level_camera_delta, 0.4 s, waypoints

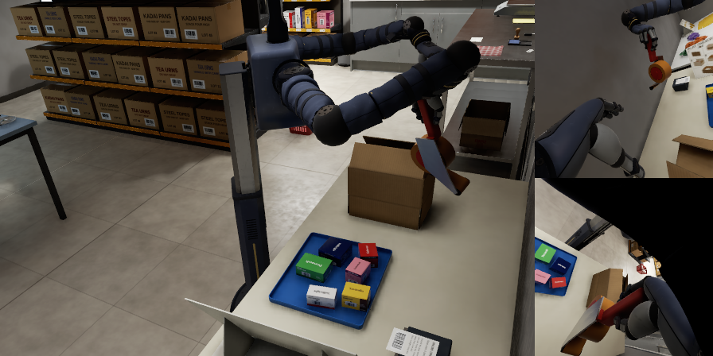R 384 479 1089, 29 94 20, -57 0 82, 18, tips 15 31 124, 24 62 125, 6 65 124, -10 43 56, -22 41 51. L 516 509 1481, 9 93 -35, -24 36 90, 96, tips 15 12 123, 21 -106 124, 5 -106 125, -13 -107 122, -28 -103 103. Base. Camera 1786, -4 49 87, 100 9 0

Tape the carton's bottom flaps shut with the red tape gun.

R458499610494486508485t499518494i498491497m500490496r500500500l500500500 L484499493510521498500t500500500i500499499r500499500l500499499 B500500500
